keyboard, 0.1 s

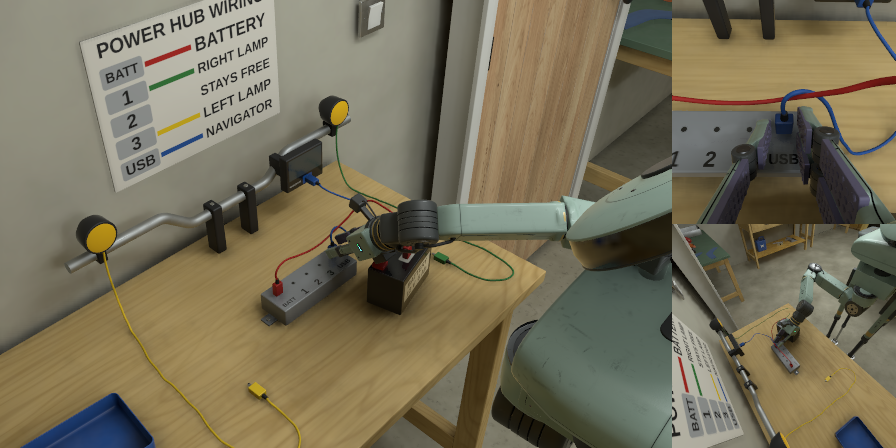R 11 899 1049, -53 67 52, 69 -1 72, 24. Camera 1823, 0 62 78, 100 0 0

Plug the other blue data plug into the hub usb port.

> d1 r2 z8
